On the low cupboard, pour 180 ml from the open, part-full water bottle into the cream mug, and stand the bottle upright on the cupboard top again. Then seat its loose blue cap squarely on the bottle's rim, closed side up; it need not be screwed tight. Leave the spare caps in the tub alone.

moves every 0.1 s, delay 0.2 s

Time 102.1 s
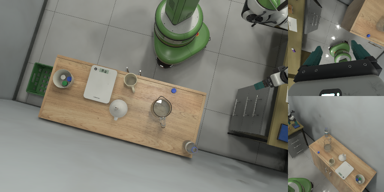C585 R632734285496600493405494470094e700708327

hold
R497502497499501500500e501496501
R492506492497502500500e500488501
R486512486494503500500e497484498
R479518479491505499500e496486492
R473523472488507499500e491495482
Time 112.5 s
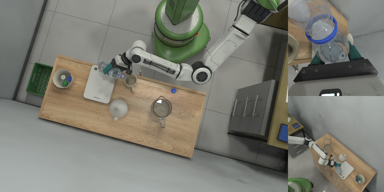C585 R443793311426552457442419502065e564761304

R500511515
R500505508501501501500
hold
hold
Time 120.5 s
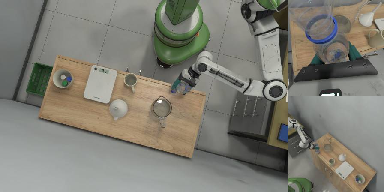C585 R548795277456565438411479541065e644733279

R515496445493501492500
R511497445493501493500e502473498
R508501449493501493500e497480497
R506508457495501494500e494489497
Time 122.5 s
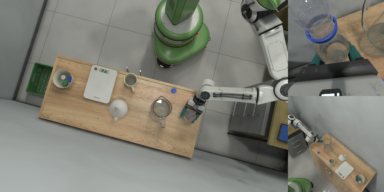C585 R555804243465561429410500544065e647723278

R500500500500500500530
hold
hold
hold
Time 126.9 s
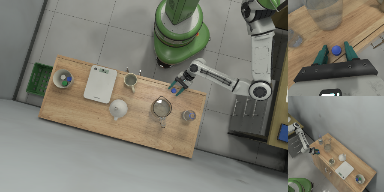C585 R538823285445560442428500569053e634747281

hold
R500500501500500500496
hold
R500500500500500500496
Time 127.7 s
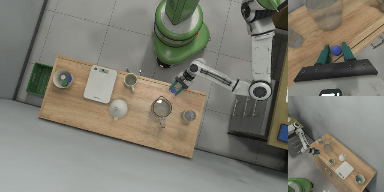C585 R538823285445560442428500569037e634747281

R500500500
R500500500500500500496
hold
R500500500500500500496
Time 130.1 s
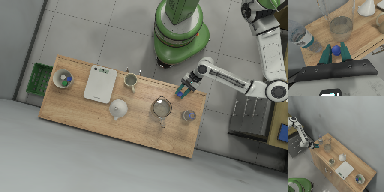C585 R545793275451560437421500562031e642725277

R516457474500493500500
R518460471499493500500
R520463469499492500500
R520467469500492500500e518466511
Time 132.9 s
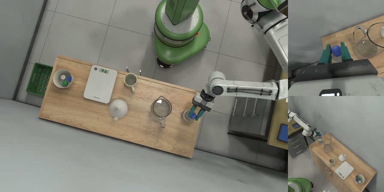C585 R556771245465560428410500544031e653703280

hold
hold
hold
hold
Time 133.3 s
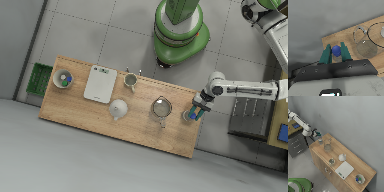C585 R556771245465560428410500544031e653703280

hold
R500500501500500500528
hold
hold
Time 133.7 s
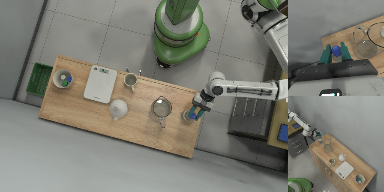C585 R556771246465560428410500544031e653703280

hold
hold
hold
hold
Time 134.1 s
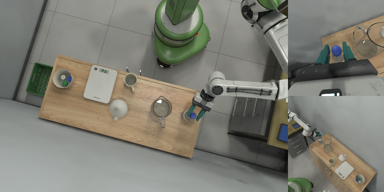C585 R556772246465560428410500544051e653703280

hold
R500499500
R501496503
R503491506501500500508
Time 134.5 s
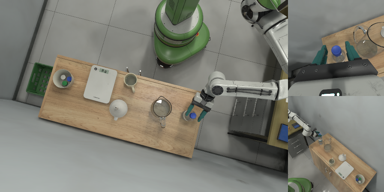C585 R556771246465560428410500544059e653703280

R506484512503500499500
R508478516504499498514
R510474520504500498500
R510472521504500498517
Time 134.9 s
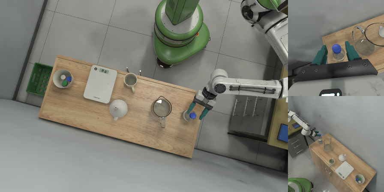C585 R559764251466563431410500544062e655696282

R509476518504500498500
R506482513503500498500
R503490507
R501496504
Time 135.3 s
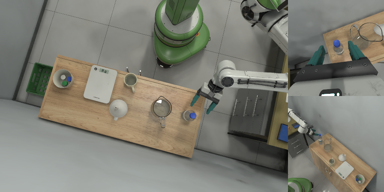C585 R562755257468567433410500544076e658686286

hold
hold
hold
hold
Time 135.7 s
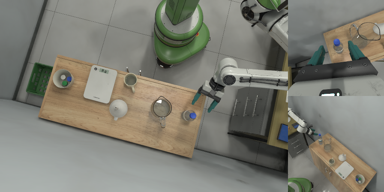C585 R563755259468568434410500544076e658685286

hold
hold
hold
hold
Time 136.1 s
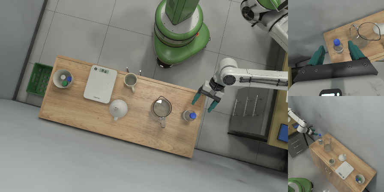C585 R563755258468568434410500544076e658685286

hold
hold
hold
hold
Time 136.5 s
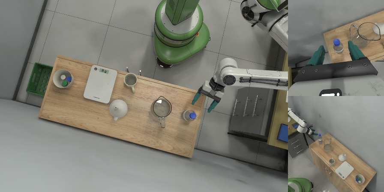C585 R563755258468568434410500544076e658685286

hold
hold
hold
hold
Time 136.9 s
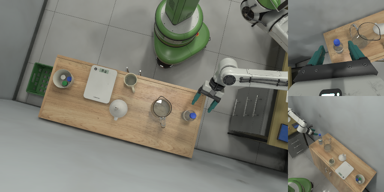C585 R563755258468568434410500544076e658685286

done
